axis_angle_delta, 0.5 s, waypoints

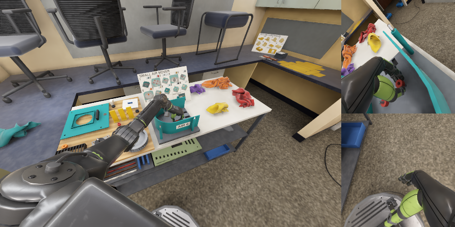R 141 -260 500, 16 70 -69, 54 -65 -53, 96, tips 15 -12 123, 21 106 124, 4 106 125, -13 107 122, -28 104 102. L 610 228 818, 1 0 -100, -60 80 0, 13, tips 15 -30 124, 24 -57 126, 6 -60 125, -10 -43 56, -22 -42 51. Base. Head 25 44. Camera 95 35 1427, 65 31 -70, 43 -90 0

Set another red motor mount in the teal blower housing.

right position: 0.0 0.0 0.0; rotation: -0.48 -0.87 0.00 0.1; thumb: 0.0 0.0 0.0; index: 0.0 0.0 0.0; middle: 0.0 0.0 0.0; ring: 0.0 0.0 0.0; little: 0.0 0.0 0.0
left position: 0.0 0.0 -1.3; rotation: 0.71 0.15 0.69 0.1; gripper: 0.0; thumb: 0.1 -0.8 -0.2; index: 0.0 0.3 -0.1; middle: 0.0 0.4 -0.2; ring: 0.0 0.0 0.0; little: 0.1 0.1 0.1
base: 0.0 0.0 0.0
